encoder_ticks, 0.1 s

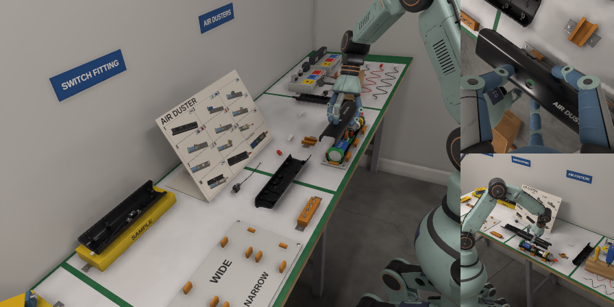R joints 28 22 101 25 68 34, 392 -124 919, -10 41 -91, 21 -88 -43, 65, tips 0 -48 146, 33 15 148, -34 15 148. Torso joints 202. Base. Camera -134 789 1498, 65 -52 -55, -68 -72 -12
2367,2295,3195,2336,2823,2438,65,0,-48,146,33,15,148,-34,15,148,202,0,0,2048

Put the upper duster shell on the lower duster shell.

2399,2327,3188,2326,2811,2403,50,0,-48,146,18,13,145,-18,13,145,202,0,0,2048
